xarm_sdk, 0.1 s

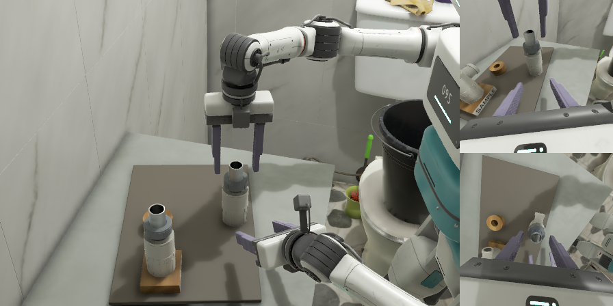R 541 -8 163, 0 -1 -100, -99 -13 0, 70. L 493 98 72, 35 -77 -53, -91 -41 0, 73. Base. Camera 558 913 852, 0 -81 -58, -100 -1 2
right.set_servo_cartesian([541.5, -8.2, 162.9, -179.8, -0.4, -82.6])
right.set_gripper_position(462)
left.set_servo_cartesian([492.6, 97.7, 72.4, 179.9, -58.1, -65.5])
left.set_gripper_position(482)
base.move(0.0, 0.0, 0.0)

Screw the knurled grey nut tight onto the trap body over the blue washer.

right.set_servo_cartesian([535.7, -15.6, 201.7, -178.6, 0.5, -82.6])
left.set_servo_cartesian([492.7, 97.6, 72.5, 179.9, -58.1, -65.6])
base.move(-0.2, 0.0, 0.0)
